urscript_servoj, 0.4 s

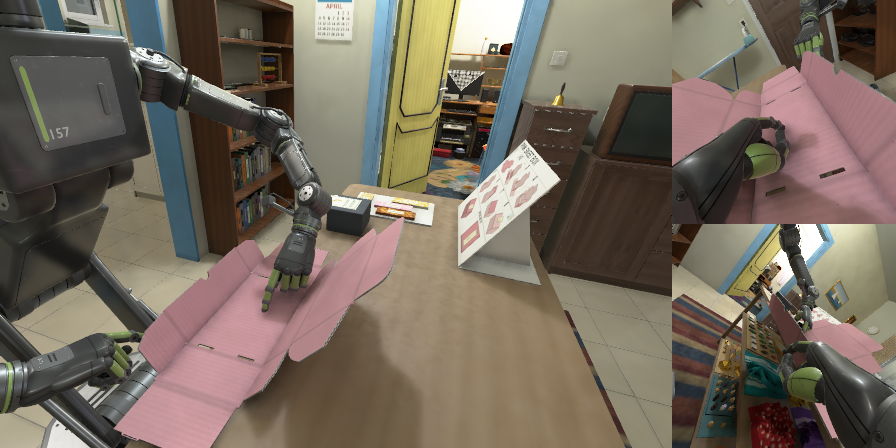R joints -25 41 0 110 100 -51 -86, 299 -207 761, 26 38 -89, 31 84 44, 0, tips 33 78 94, 29 110 121, 5 40 64, -10 38 59, -22 38 55. L joints 62 36 -91 79 115 -43 -57, 440 68 770, -14 -14 -98, -17 98 -12, 0, tips 33 -78 94, 29 -110 121, 5 -40 64, -9 -38 59, -22 -38 55. Torso joints 419. Base. Camera 711 -452 1240, -25 86 -45, 95 31 5
servoj([-0.4328, 0.7077, -0.0014, 1.9174, 1.7432, -0.8959, -1.5019]) # right
rq_move(255) # right
set_thumb([0.033, 0.078, 0.094]) # right
set_index([0.029, 0.110, 0.121]) # right
set_middle([0.005, 0.040, 0.064]) # right
set_ring([-0.010, 0.038, 0.059]) # right
set_little([-0.022, 0.038, 0.055]) # right
servoj([1.0825, 0.6246, -1.5897, 1.3856, 2.0139, -0.7574, -0.9918]) # left
rq_move(255) # left
set_thumb([0.033, -0.078, 0.094]) # left
set_index([0.029, -0.110, 0.121]) # left
set_middle([0.005, -0.040, 0.064]) # left
set_ring([-0.009, -0.038, 0.059]) # left
set_little([-0.022, -0.038, 0.055]) # left
set_torso([0.419])
set_base([0.000, 0.000, 0.0000])

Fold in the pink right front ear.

servoj([-0.1162, 0.7904, -0.1297, 1.7137, 1.7776, -1.1071, -1.3955]) # right
set_little([-0.022, 0.038, 0.054]) # right
servoj([1.0955, 0.6076, -1.6341, 1.3756, 1.9673, -0.7651, -0.9538]) # left
set_thumb([0.033, -0.078, 0.095]) # left
set_index([0.027, -0.085, 0.126]) # left
set_base([0.000, 0.000, 0.0003])
